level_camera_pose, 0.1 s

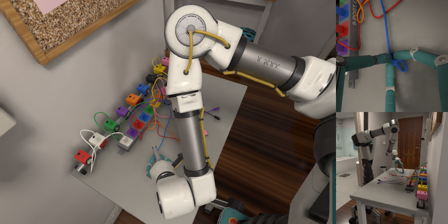R -74 669 308, -24 69 69, 23 73 -65, 7, tips 0 -8 197, 11 3 198, -11 2 198. Base. Camera 681, -3 79 62, 100 4 0
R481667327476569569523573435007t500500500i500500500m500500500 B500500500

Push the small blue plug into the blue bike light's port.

R481665327482572567519569431000t500500501i493499499m507500498
